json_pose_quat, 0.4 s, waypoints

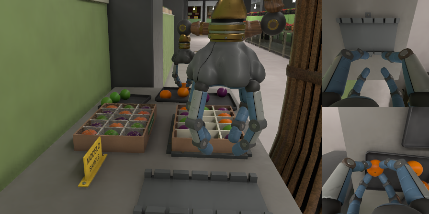R 337 -487 869, 0 0 -100, 91 42 0, 36, tips 0 -28 178, 27 0 179, 0 28 178, -28 0 178. L 640 503 980, 0 0 -100, -92 -40 0, 55, tips 0 37 179, 37 0 179, 0 -37 178, -37 0 179. Camera 891 965 1195, -27 -92 -28, -96 28 0
{"right": {"position": [0.337, -0.487, 0.869], "rotation": [0.002, -0.540, -0.842, 0.001], "gripper": 0.036, "thumb": [0.000, -0.028, 0.178], "index": [0.027, 0.000, 0.179], "middle": [0.000, 0.028, 0.178], "ring": [-0.028, 0.000, 0.178]}, "left": {"position": [0.640, 0.503, 0.980], "rotation": [0.001, 0.836, -0.548, -0.002], "gripper": 0.055, "thumb": [0.000, 0.037, 0.179], "index": [0.037, 0.000, 0.179], "middle": [0.000, -0.037, 0.178], "ring": [-0.037, 0.000, 0.179]}}

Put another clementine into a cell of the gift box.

{"right": {"position": [0.337, -0.487, 0.878], "gripper": 0.021, "thumb": [0.000, -0.024, 0.176], "index": [0.020, 0.000, 0.176], "middle": [0.000, 0.021, 0.175], "ring": [-0.021, 0.000, 0.175]}, "left": {"position": [0.639, 0.504, 0.980], "rotation": [-0.003, 0.834, -0.551, -0.004], "thumb": [0.000, 0.038, 0.179], "index": [0.036, 0.000, 0.179]}}
